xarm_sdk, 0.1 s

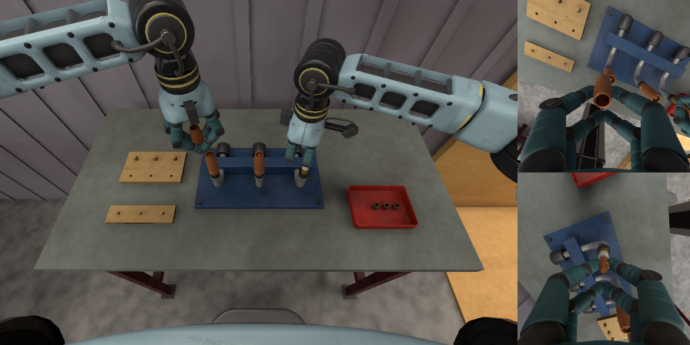R 463 -92 182, 0 0 -100, -95 32 0, 5, tips 18 -10 130, 19 11 130, -19 4 128, -19 -6 128. L 439 117 263, 0 0 -100, 38 -92 0, 16, tips 18 15 130, 19 -17 131, -19 -5 127, -19 5 127. Base. Head 0 57. Camera 125 1 633, 55 0 -84, 0 -100 0
right.set_servo_cartesian([462.7, -91.7, 182.1, 179.8, -0.1, -108.4])
right.set_gripper_position(37)
right.move_thumb(17.9, -10.3, 129.9)
right.move_index(18.6, 10.8, 130.2)
right.move_middle(-18.6, 3.9, 127.8)
right.move_ring(-18.6, -5.6, 128.1)
left.set_servo_cartesian([438.7, 117.1, 263.3, 179.9, 0.2, 22.5])
left.set_gripper_position(120)
left.move_thumb(18.1, 14.9, 130.2)
left.move_index(18.6, -17.1, 130.5)
left.move_middle(-18.6, -4.8, 126.7)
left.move_ring(-18.6, 4.6, 126.7)
base.move(0.0, 0.0, 0.0)
head.move(0.2, 56.7)

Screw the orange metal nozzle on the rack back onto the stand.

right.set_servo_cartesian([472.9, -99.2, 182.6, 179.8, -0.1, -147.4])
right.set_gripper_position(0)
right.move_thumb(18.2, 15.5, 114.5)
right.move_index(18.6, -26.3, 102.2)
right.move_middle(-18.6, -26.7, 103.9)
right.move_ring(-18.6, 25.5, 104.1)
left.set_servo_cartesian([438.4, 117.0, 263.8, 179.9, 0.2, 22.5])
left.set_gripper_position(10)
left.move_thumb(19.1, -14.1, 115.2)
left.move_index(17.6, 28.6, 93.7)
left.move_middle(-18.6, 26.0, 102.0)
left.move_ring(-18.6, -25.7, 101.9)
base.move(0.0, 0.1, 0.0)
